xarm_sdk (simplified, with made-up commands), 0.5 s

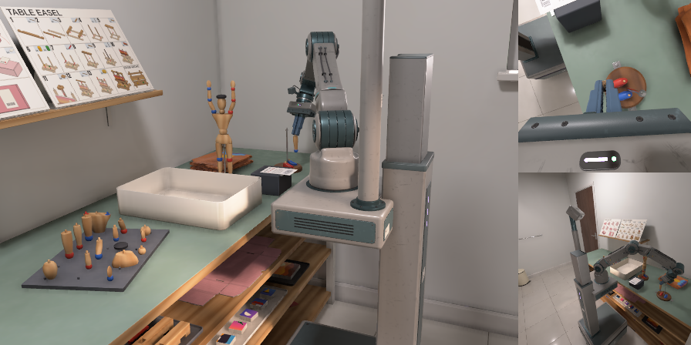R 366 -473 167, 12 43 -89, 96 -26 0, 5. Base. Camera -362 1367 564, 42 -86 -27, -90 -43 -3
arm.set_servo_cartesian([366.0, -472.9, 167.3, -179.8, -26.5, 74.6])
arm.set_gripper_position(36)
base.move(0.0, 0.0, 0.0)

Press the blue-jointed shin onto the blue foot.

arm.set_servo_cartesian([409.2, -524.2, 133.6, -179.8, -26.4, 74.6])
arm.set_gripper_position(0)
